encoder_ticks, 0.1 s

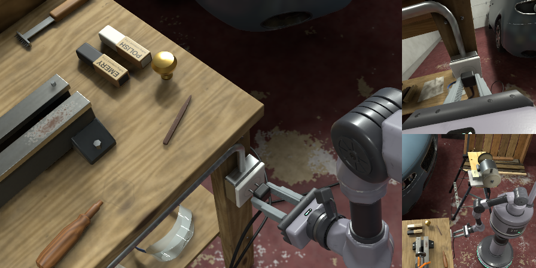R joints 100 110 85 143 95 -31, -15 -493 652, -1 -90 -43, -100 1 0, 35. Torso joints 231. Camera 383 -160 1718, -33 -43 -84, -69 72 -9
3180,3305,3012,3676,3131,1697,35,231

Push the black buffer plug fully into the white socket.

3180,3303,3003,3681,3116,1707,26,231
